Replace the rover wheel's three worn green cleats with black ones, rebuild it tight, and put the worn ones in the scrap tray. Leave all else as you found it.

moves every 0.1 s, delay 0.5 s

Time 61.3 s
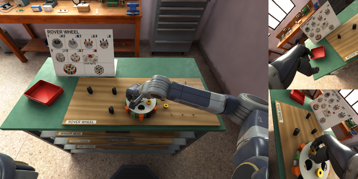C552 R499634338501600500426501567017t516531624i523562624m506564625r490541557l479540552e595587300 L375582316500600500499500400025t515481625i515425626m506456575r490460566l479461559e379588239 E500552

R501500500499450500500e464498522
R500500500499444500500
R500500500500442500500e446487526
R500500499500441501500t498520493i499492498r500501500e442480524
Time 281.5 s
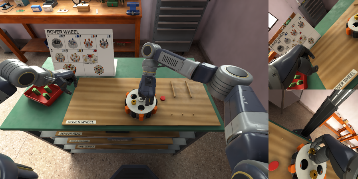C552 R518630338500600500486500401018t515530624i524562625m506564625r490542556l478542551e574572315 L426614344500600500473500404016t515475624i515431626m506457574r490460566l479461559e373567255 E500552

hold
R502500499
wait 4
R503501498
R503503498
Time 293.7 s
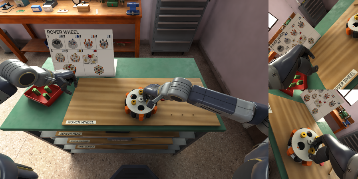C552 R519634338499600499450500587018t515530624i524564625m506562624r490542556l478542551e607586288 L426615344500600500473500404016t515475624i515431626m506457574r490460566l479461559e373567255 E500552

R501500499500499499500t500499500i500501500m500501500
R501499500500470499500t500498500i500503500m500502500e529488493
R501499500500450500500t500497500i500504500m500504500
R501500499500443500500t500497500i500504500m500504500e554476475
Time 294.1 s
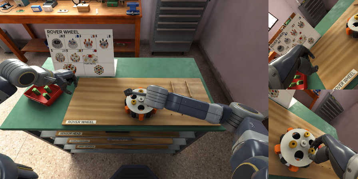C552 R519634338499600500531501595018t516530624i523563625m506562624r490542556l478542551e587598298 L426615344500600500473500404016t515475624i515431626m506457574r490460566l479461559e373567255 E500552

R501500498500444500500
R501499498500449500500m500501500e538468482
R501499499500453501500r500500503l500499504
R501500500500457501500m500501501r500499504l500499503
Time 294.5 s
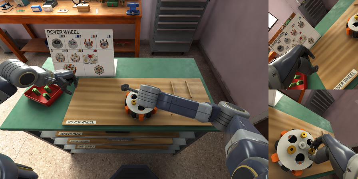C552 R519634338500600500534500594022t516528625i524565625m506564624r490542556l478542551e586598298 L426615344500600500473500404016t515475624i515431626m506457574r490460566l479461559e374567255 E500552

R501499500500461501500
R501499500500463501500r500497504l501498503
R500499500500462501500r500498504l501498503
R500499500500461501500r500498503l501499503
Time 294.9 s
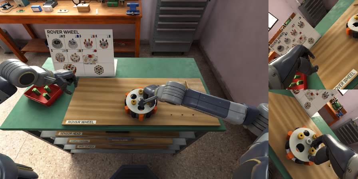C552 R519634338501600499454501589028t516525625i524569625m506568624r490542556l478542551e605586289 L426615344500600500473500404016t515475624i515431626m506457574r490460566l479461559e373567255 E500552

R500499500500461501500r500500502e482520512
R500499499500456501500r500500502l500500502
R500500498500448500500
R500500499500443500500l500500502e459492537
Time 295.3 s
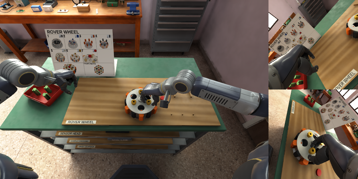C552 R519634338501600499411501546029t516525625i524569625m506569625r490541560l478540554e610576289 L426614344500600500473500404016t515475624i515431626m506457574r490460566l479461559e373567255 E500552

R500500500500442500500t499501500i500499500r500501501e454484538
R500499500500442500500t499506500i500495500m501495500e451479535
R500499499501443499500
R501499499501457499500t500506500i500495500m500495500
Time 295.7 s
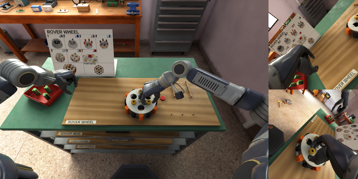C552 R519634338500600500401500486029t516525625i524569625m506569625r490539564l479539558e603581295 L426614344500600500473500404016t515475624i515431626m506457574r490460566l479461559e373567255 E500552

R501499499500478499500t500502499i500499500m500499500e479492509
R502500499500508499500t500510497i499496499m500496498r500500499l500500499
R502500499501537499500t501519494i499493498m500493497r500500497l501500497e529508487
R502500499501554500500t502524492i498490497m499490496e545512477
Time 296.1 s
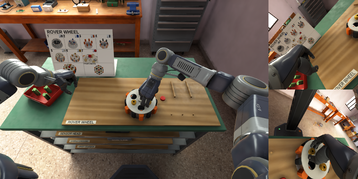C552 R519634338499600499447499415027t515526625i524568625m506568625r490540565l479539559e584576310 L426615344500600500473500404016t515475624i515431626m506457574r490460566l479461559e373567255 E500552

R501500498500558500500r500500497l501501497
R501499498500559500500i498489497m499489496r500500497l501501497e546512466
R501499499500559500500
R500499499501554501500r500500497l500500498e536501467
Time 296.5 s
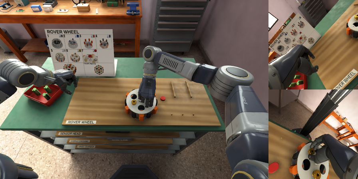C552 R519634338500600499477499403021t515528625i524564625m507564625r490540565l479539559e577573314 L426615344500600500473500404016t515475624i515431626m506457574r490460566l479461559e374567255 E500552

R500499499501547501500r500500497l500500498
R501499499500542500500
R501500499500539500500e512495487
R501500499501538500500i498489496r499501499l500501499
